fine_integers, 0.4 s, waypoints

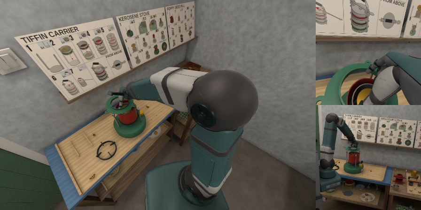R 509 316 285, 2 50 -87, 100 -2 1, 52, tips 6 -2 124, 19 86 127, 6 44 74. Base. Camera 18 161 773, 65 -10 -75, -15 -99 0
50868,31624,28520,-19574,-19146,-5292,5205,561,-231,12403,1887,8569,12733,639,4379,7442,0,0,0

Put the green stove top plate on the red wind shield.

51960,29637,26869,-20035,-18828,-5309,8734,348,-2588,11520,2011,10924,12238,569,4377,7424,-5,2,2
